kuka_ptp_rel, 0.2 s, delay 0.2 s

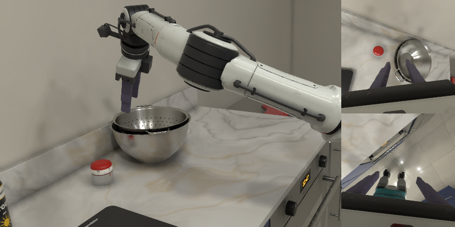R joints 140 15 -101 84 -42 98 -112, 371 -31 294, 0 0 -100, 0 -100 0, 128. L joints -22 117 24 64 113 -69 53, 536 626 235, 50 12 -86, 80 -44 41, 53. Torso joints 379. Camera -485 675 507, 94 -15 -30, -18 -98 -8

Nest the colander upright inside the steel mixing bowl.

R: PTP_REL {A1 0.04, A2 0.03, A3 0.03, A4 0.07, A5 0.02, A6 -0.01, A7 0.04}
L: PTP_REL {A1 1.86, A2 -0.20, A3 -0.09, A4 0.18, A5 -0.48, A6 -1.25, A7 -0.13}
L: GRIP(98.6)
